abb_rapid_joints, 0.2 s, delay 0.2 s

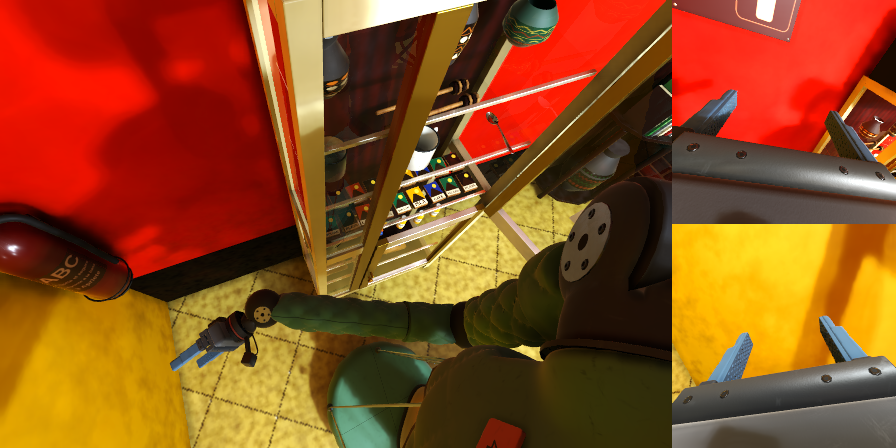R joints -9 5 -20 109 63 -44 32, 602 78 949, 50 84 -21, 18 14 97, 84. L joints 60 42 -36 112 -90 42 -6, 807 96 1588, 45 -89 -7, -89 -46 5, 110. Torso joints 944. Camera 313 -54 1743, 15 -38 -91, -91 -41 2
T_ROB_R: MoveAbsJ [-8.7,4.5,-19.8,108.8,63.4,-43.6,31.6], vmax, fine, tool0;
T_ROB_R: g_MoveTo 84.0;
T_ROB_L: MoveAbsJ [59.7,41.7,-35.7,112.1,-90.4,42.1,-6.1], vmax, fine, tool0;
T_ROB_L: g_MoveTo 110.0;
Set_torso [944.0];

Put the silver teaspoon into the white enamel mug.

T_ROB_R: MoveAbsJ [-17.8,11.4,-20.3,108.9,87.0,-33.9,-15.2], vmax, fine, tool0;
T_ROB_R: g_MoveTo 80.0;
T_ROB_L: MoveAbsJ [59.5,41.8,-35.6,112.0,-90.1,42.0,-6.5], vmax, fine, tool0;
